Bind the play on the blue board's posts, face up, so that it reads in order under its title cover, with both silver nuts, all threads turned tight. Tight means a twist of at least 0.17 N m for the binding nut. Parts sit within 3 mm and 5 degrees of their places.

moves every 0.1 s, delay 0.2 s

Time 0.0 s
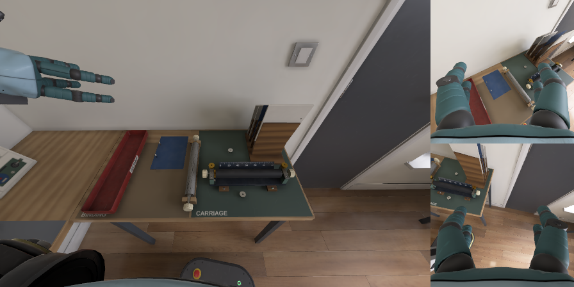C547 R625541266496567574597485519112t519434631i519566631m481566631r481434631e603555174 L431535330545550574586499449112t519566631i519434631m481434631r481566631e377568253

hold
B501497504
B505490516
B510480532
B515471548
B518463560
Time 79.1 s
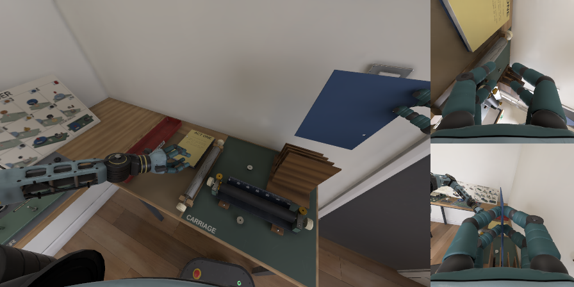C547 R588533310410501543541478588000t518494631i519506631m481506631r481494630e622580228 L469614339577544547527412539025t518523632i519481635m481482635r481523631e378555266

R462508497523495481500 L510482489498532495500
R452519496528490476500 L512479488501537491500e514501529
R448526495529485475500e498502514 L513479488503539487500
R448530492525477477500e498499521 L514480488506538484500
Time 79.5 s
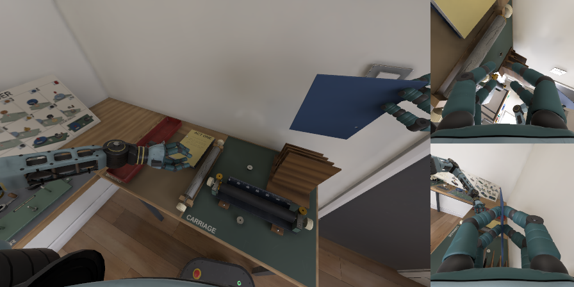C547 R579533310409507540533457584000t518494631i519506631m481506631r481494630e622579231 L472610336587544522535413533025t518523632i519481635m481482635r481523631e379553271

R449531488521470481500 L514481488507538482500
R453530484517464488500 L515483487509537481500
R457529482513461493500 L515483487510536481500
R462526479510459499500 L516483486511536481500
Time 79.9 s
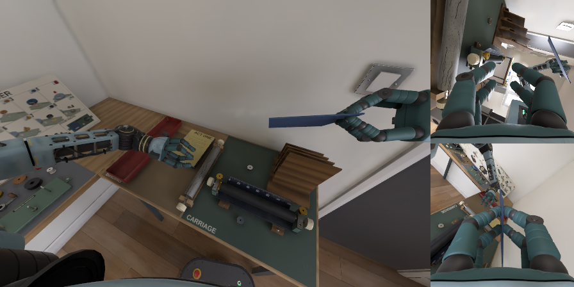C547 R561543307405523522499428569000t518494631i519506631m481506631r481494630e621580238 L477602331594529481531406512025t518523632i519481635m481482635r481523631e386553284

R465525477509458502500e474514543 L517483484511535481500
R468523474509460505500e473513537 L518483482510534481500
R470522473509463506500t500523486i500465472m500465474r500530479e473513531 L519481480509531482500
R473518476508470505500 L518481480507525485500
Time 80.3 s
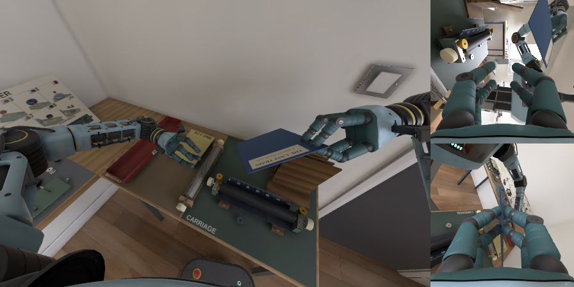C547 R547552300406526479467419549000t518494631i519506631m481506631r481494630e614585252 L482596325582513445509401490025t518523632i519481635m481482635r481523631e399557297

R478514480507478503500 L515482482504518489500
R485508487505488502500 L510487487502510494500
L505493493501505497500
R498501497501499500500
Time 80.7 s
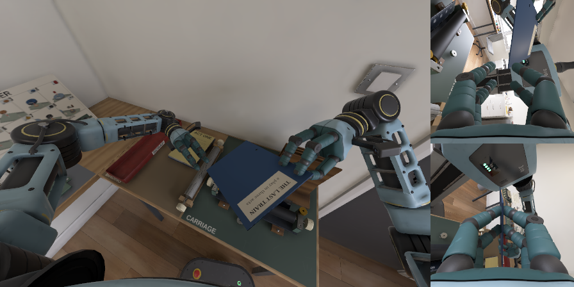C547 R537559291419525447457413525000t518494631i519506631m481506631r481494630e605589261 L488590318562506422485403481025t518523632i519481635m481482635r481523631e410559304

hold
hold
R500499499
hold
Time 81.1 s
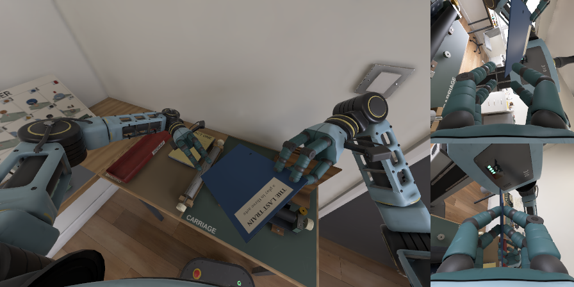C547 R536561289421525444457412521000t518494631i519506631m481506631r481494630e604590262 L489588317559505419482403481025t518523632i519481635m481482635r481523631e412559305

hold
L500500498
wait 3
L504498492501499498500i500495496m500495496
L508496485502498496500
L511493479502498496500i500496497
L511491478501499497500
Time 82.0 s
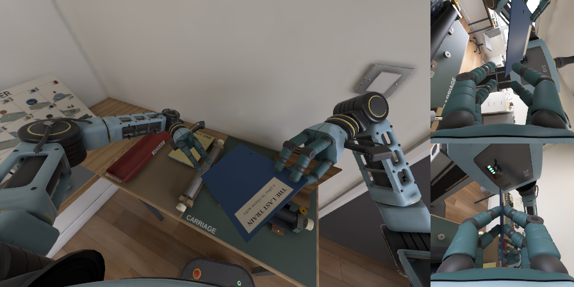C547 R536560289421525444457413522000t518494631i519506631m481506631r481494630e604590262 L490588316559504419482404481026t518523632i519481634m481482634r481523631e412559305

L511488477
L511487477
L510486478
L508488482
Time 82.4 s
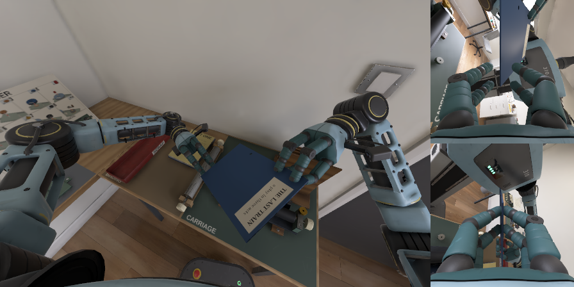C547 R536560289421525444457413522000t518494631i519506631m481506631r481494630e604590262 L494586310560503420478405479030t518523632i519477631m481477631r481523631e408559303

L504492488
L502496494
hold
hold
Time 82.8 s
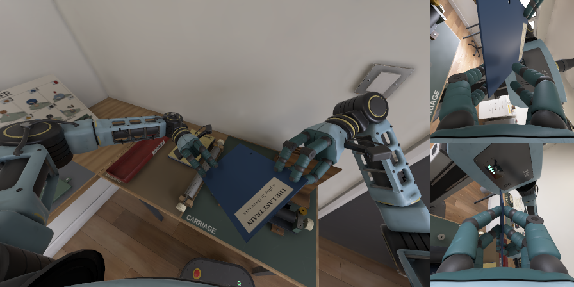C547 R536560289421525444457413522000t518494631i519506631m481506631r481494630e604590262 L497582303560503420478405479030t518523632i519477631m481477631r481523631e406557302

Ri500464471m500466473
Lt500491500i500508500m500508500r500493500
Lt500482497i500506502m500506502r500486496
Lt500481495i500506501m500506501r500486495
Lt500481493i500507501m500507500r500486495
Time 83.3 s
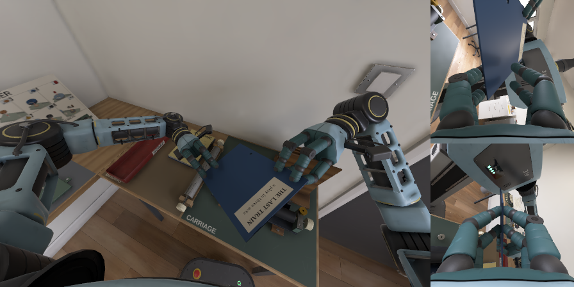C547 R536560289421525444457413522000t518494631i519506631m481506631r481494630e604590262 L497581303560503420478405479023t518519632i519480631m481480631r481520631e406557302

Lt500487495i500508500m500509499r500487494
Li500508500m500508499r500487494
Lt501493497i500508499m500509499r500488493
Lt501489495m500510498r500490494
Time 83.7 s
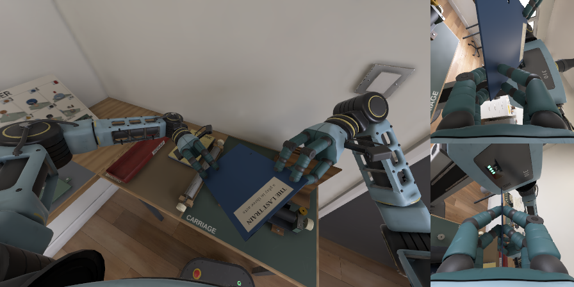C547 R536560289421525444457412521000t518494631i519506631m481506631r481494630e604590262 L497581303560503420478405479000t518499626i519485633m481487632r481503625e406557302

Lt501486492m500512496r500489492
Lt501484489m500514495r500489492
Lt501483487m500514495r500489492
Lt500482485i500509497r500489491
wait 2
